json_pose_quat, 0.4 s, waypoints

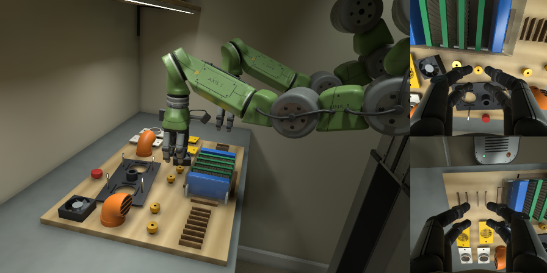R 410 -197 137, 0 0 -100, 3 100 0, 29, tips 18 -22 146, 18 23 147, -18 23 147, -18 -23 146. L 523 46 111, -2 0 -100, -4 100 0, 20, tips 18 18 146, 18 -19 147, -18 -18 147, -18 18 147. Base. Camera 352 730 473, 12 -91 -39, -98 -17 10
{"right": {"position": [0.410, -0.197, 0.137], "rotation": [0.002, -0.013, -1.000, -0.001], "gripper": 0.029, "thumb": [0.018, -0.022, 0.146], "index": [0.018, 0.023, 0.147], "middle": [-0.018, 0.023, 0.147], "ring": [-0.018, -0.023, 0.146]}, "left": {"position": [0.523, 0.046, 0.111], "rotation": [0.013, 0.022, -1.000, 0.002], "gripper": 0.020, "thumb": [0.018, 0.018, 0.146], "index": [0.018, -0.019, 0.147], "middle": [-0.018, -0.018, 0.147], "ring": [-0.018, 0.018, 0.147]}, "base": [0.000, 0.000, 0.000]}

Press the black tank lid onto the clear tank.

{"right": {"rotation": [0.003, -0.013, -1.000, -0.001], "middle": [-0.018, 0.022, 0.147], "ring": [-0.018, -0.022, 0.146]}, "left": {"position": [0.640, 0.080, 0.078], "rotation": [0.003, 0.061, -0.998, 0.002], "index": [0.018, -0.018, 0.147], "middle": [-0.018, -0.019, 0.147], "ring": [-0.018, 0.019, 0.146]}}
